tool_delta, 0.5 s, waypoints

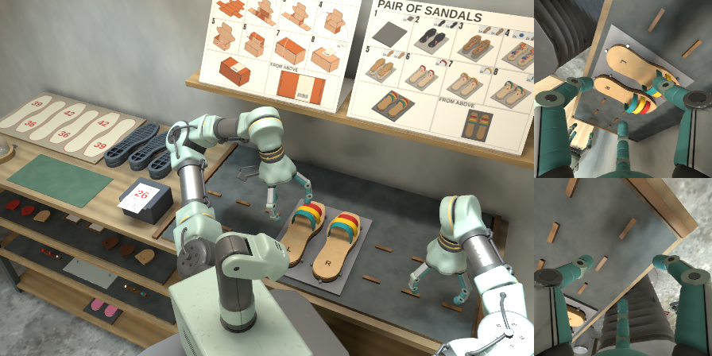R 388 958 711, 0 100 0, -30 0 -95, 93, tips 0 -55 147, 48 28 147, -47 27 147. L 31 876 912, 21 97 -12, -54 22 81, 93, tips 0 55 147, 47 -27 146, -47 -27 147. Base. Camera 1076, -1 65 76, 100 2 0

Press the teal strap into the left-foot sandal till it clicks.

R500500500500500500501t500500500i500500500m500500500 L506488490504498500501t500501500i500500500m500500500 B500500500
